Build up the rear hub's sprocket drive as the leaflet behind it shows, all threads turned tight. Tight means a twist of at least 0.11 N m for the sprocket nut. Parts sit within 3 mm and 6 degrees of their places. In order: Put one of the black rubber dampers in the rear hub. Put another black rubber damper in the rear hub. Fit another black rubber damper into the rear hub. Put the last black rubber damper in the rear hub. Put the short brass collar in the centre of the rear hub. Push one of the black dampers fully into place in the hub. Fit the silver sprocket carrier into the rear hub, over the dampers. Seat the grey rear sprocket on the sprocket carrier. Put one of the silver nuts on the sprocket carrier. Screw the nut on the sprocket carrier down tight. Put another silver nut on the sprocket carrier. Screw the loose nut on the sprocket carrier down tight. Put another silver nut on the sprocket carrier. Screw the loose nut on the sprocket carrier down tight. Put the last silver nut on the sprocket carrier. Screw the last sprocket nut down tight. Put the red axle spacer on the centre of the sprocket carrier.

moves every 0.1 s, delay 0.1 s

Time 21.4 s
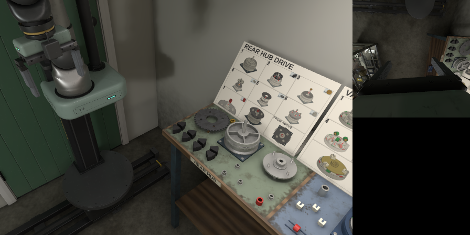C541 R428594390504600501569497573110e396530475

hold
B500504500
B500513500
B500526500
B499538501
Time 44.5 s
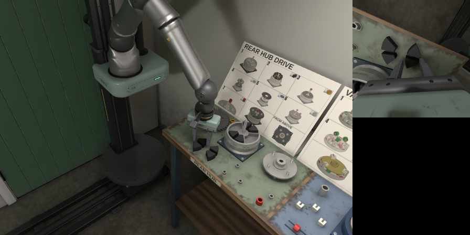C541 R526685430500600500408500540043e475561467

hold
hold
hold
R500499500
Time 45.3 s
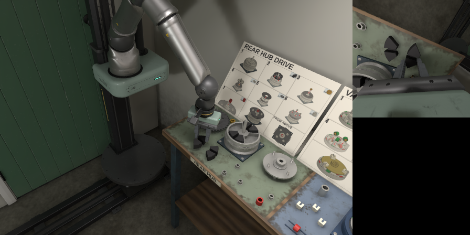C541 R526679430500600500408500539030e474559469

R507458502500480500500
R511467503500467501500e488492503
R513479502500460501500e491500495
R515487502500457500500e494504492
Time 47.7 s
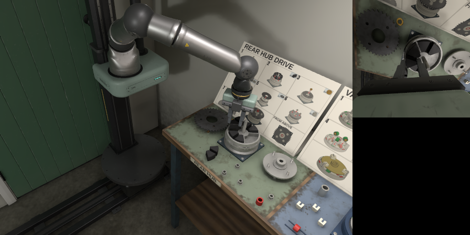C541 R556666436500600500590500457030e472577453

hold
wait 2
R500503500
R500507500
R500509500
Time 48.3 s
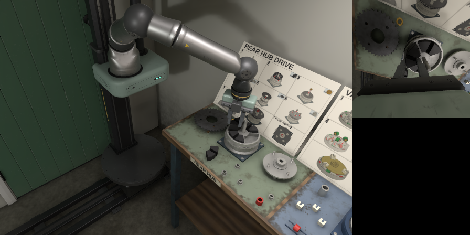C541 R556667436500600500590500457030e473577453

R500509500
R500509500
R499510500
hold
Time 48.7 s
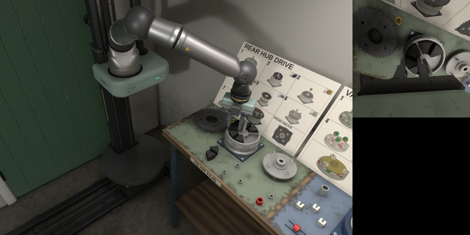C541 R556670436501600499590499457030e473578452

R499505500
hold
hold
R499503501500500501510
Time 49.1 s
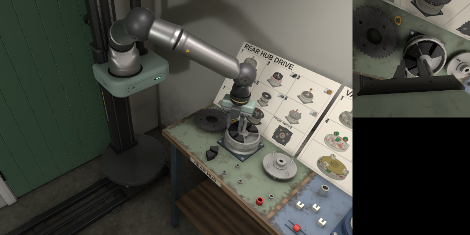C541 R556672436501600499590499457030e473579452

R499503501500500501504
R502501499
R501496500
R500487500
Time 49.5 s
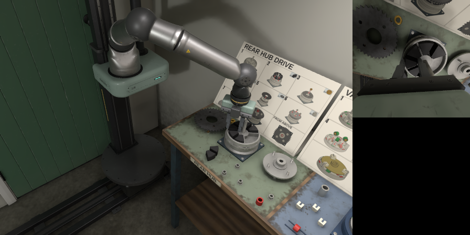C541 R556672436500600499590500457034e474579452

R500477500
R500470500
R501472502e495491504
R502482503501500500474e497495502
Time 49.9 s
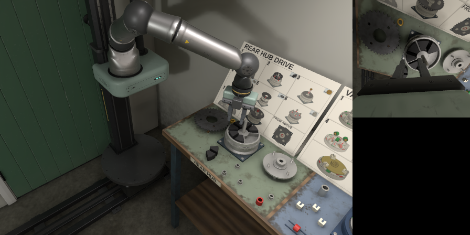C541 R556663436500600499590500457034e472575454

R503500505e502500501
R505514508e506505499
R504518507e506507498
R502514503e504506498
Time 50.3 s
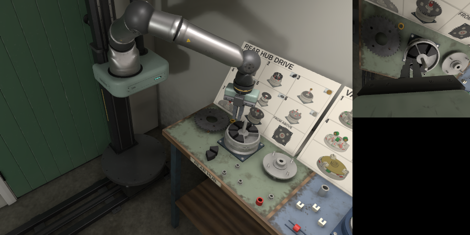C541 R558663439500600500590500457007e473575454

R500508501
R500503500
hold
hold
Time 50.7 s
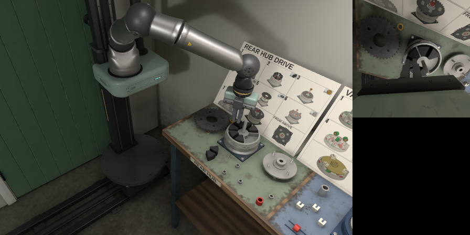C541 R558666439500600500590500457007e474576454

R500504500
R500508500
R500509500
R500509500
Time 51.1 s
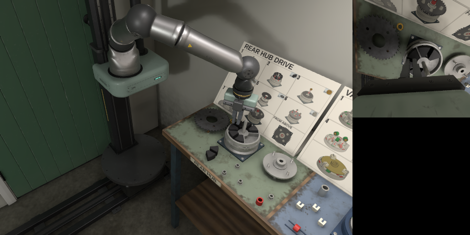C541 R558668439500600500590500457007e474577453

R500509500
R500509500
R500508500
R500509500
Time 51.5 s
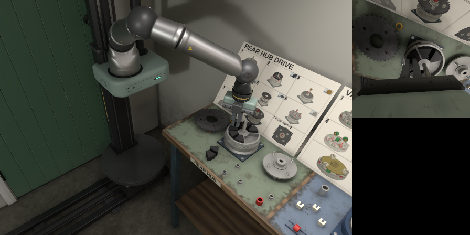C541 R558671439500600500590500457007e475579453

R500509500
hold
hold
R499501500
R496494497498499501500
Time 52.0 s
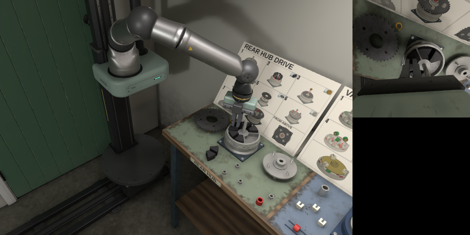C541 R558671439500600500590500457007e475579453

R484487486491495504500
R471484474483490507500e488475511
R461489465477487508500e485472513
R458498461475486508536e487474515
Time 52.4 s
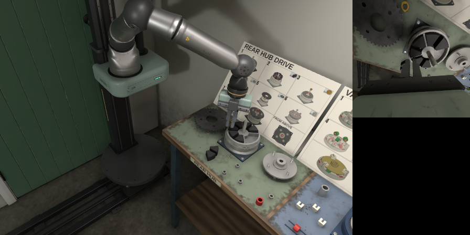C541 R549666431494598481594500467007e473572456

R468516470480489506500e496488508
R482532482488493503500e505504498
R493531492494497502500e508511494
R497521498498499501500
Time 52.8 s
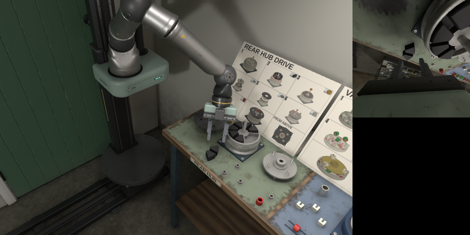C541 R537675419491589456598500481043e470567459

R500510501
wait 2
R500500500
R500501500
R500505499500501500500
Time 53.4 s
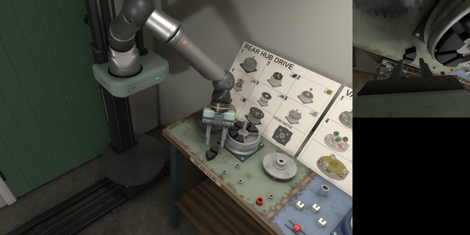C541 R537678419491589455598500481043e472570457

R500510499
R500512500500502499500
R500511500
R500507499500501500500
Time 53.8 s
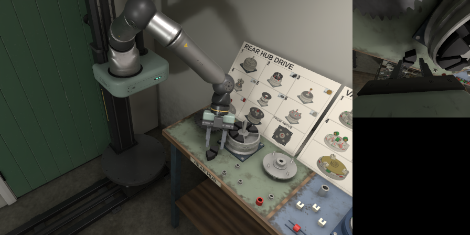C541 R537682419491589455598500479043e473572456

hold
hold
hold
R500500500500500500484
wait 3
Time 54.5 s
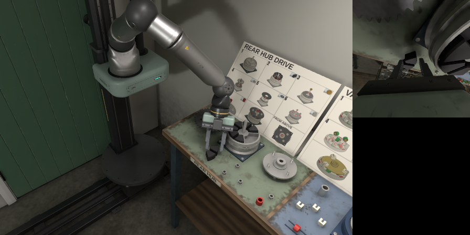C541 R537684419490589456598500479043e474573456

hold
hold
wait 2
R500496500
R500489500
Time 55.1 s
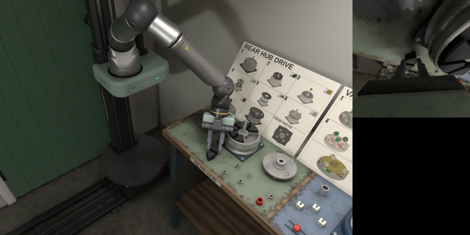C541 R537684419490589456598500479030e474573456

R502476501
R506462502500501500500
R515453502500503500500e498485511
R527452504500505500500e508493510
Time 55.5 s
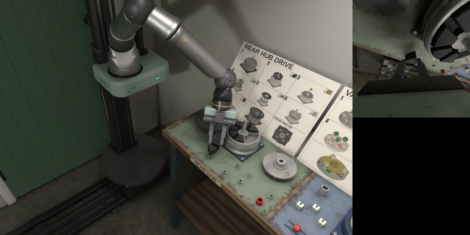C541 R538673419490589456598500478030e472567459

R537457506500507500500
R543460508500508500500
R545464508500508500500
R545468508499508500500
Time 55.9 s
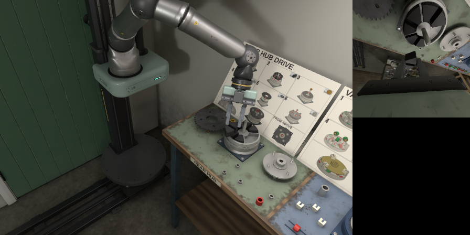C541 R553654422486589457595500468030e479567464

R540485507499508500500
R531509505500506500500
R519531502500503500500e522527498
R508544501499501500500e512524493
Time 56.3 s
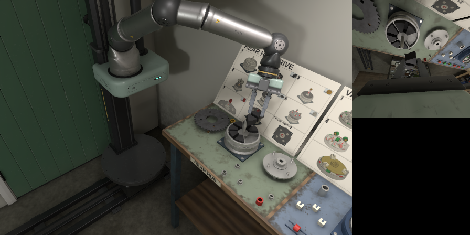C541 R570648425481589459591500458030e495575469

R502542500
R500529500
R500515500
R500506500
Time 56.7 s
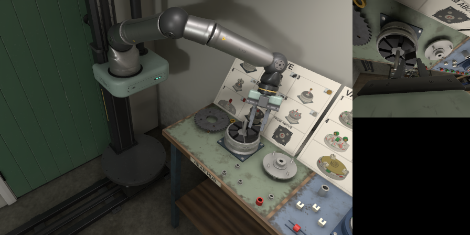C541 R573664425480589459590500457030e500584466

hold
hold
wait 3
R499499500
hold
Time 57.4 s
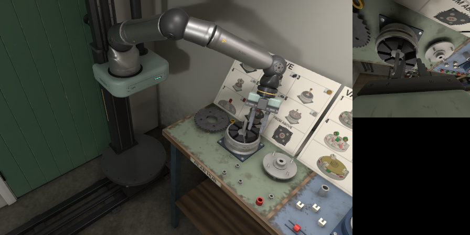C541 R572666425480589459590500457030e500584466

hold
hold
R500503500
R500507500
R500510500
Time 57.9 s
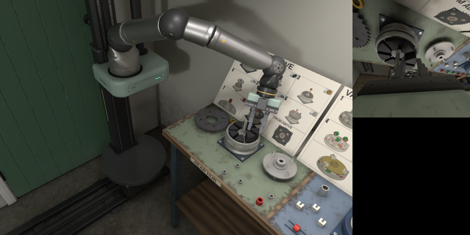C541 R572666425480589459590500457030e500584466

R500510500
R500510500
R500509500
R500505500
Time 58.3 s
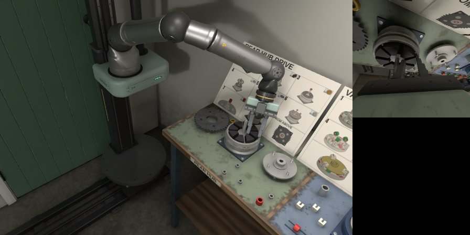C541 R572671425480589459590500457030e500586466

hold
hold
R500501500500501500510
R500501500500501500504
hold
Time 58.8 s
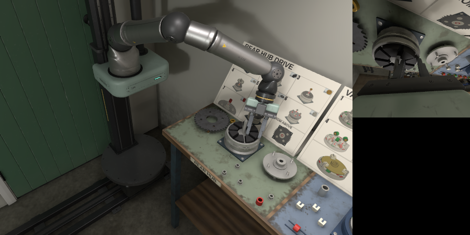C541 R573671425481589459590500457039e501587466

R499500500
R500496499
R500490499
R500479500
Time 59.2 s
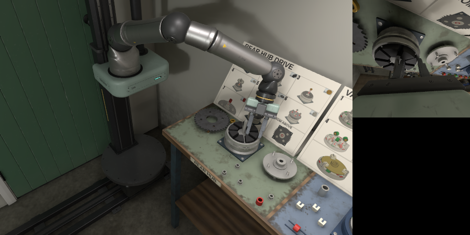C541 R572671425480589459590500456034e501587466

R500466500
R499457502501501499500e491483503
R499455505503503498500
R496466511507508496497
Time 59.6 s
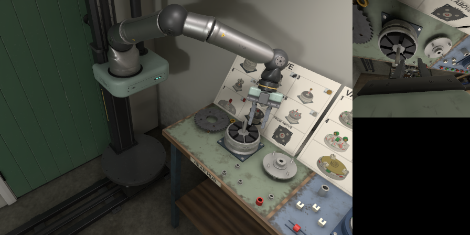C541 R572660425480589459590500456034e498581467

R493485522512516493500
R491506530516523489500
R491523536518528484500
R490532539518531481500
